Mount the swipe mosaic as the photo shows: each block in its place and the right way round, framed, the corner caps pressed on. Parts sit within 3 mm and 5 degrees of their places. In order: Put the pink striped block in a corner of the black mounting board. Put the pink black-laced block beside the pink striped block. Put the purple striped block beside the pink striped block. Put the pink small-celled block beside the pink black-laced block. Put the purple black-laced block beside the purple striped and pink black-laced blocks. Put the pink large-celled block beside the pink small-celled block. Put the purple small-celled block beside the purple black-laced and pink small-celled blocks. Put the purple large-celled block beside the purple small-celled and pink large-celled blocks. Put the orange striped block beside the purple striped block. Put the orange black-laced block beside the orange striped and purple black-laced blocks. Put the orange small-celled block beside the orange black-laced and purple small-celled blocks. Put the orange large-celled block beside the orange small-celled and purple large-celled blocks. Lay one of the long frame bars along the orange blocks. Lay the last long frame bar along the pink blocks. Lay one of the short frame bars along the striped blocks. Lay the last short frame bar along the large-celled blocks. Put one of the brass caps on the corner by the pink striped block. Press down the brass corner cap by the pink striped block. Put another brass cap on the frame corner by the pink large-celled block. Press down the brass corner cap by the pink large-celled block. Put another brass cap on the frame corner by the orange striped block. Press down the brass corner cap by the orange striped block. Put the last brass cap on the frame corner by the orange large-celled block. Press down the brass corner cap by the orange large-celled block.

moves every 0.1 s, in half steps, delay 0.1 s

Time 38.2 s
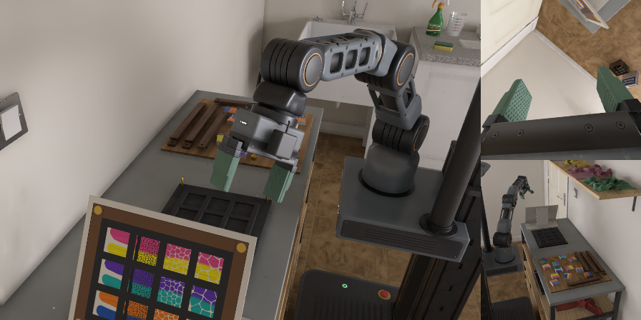C533 R505594378470585457578548540094e576572460

B511500501
hold
hold
hold
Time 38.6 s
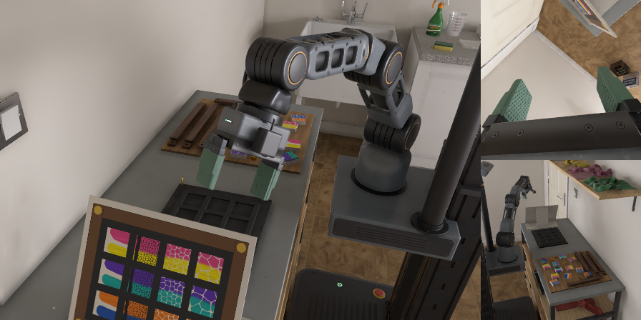C533 R501594378470585457578548540094e571572461

hold
hold
R506506519500500500468
R511516542
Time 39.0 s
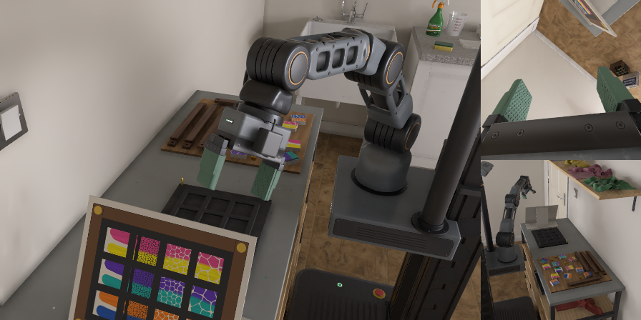C533 R501594379470585457578548540094e571572461

R519522569502502498500
R523530586504506499500
R526534596504508497500
R527534602507510495500
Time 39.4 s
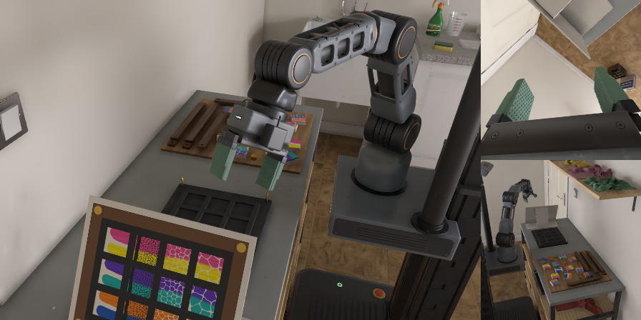C533 R505600394469586459579547539083e579562472

R529534603509512493500
R529534603509512491500
R529534605509512493500
R529534605509512493500
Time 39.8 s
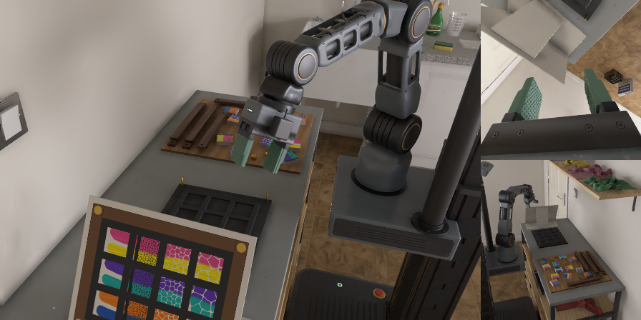C533 R511607417470589466585541534062e589555486

R529532603509512491500
R527532602509512491500
R527534604509512493500
R529534605509512493500
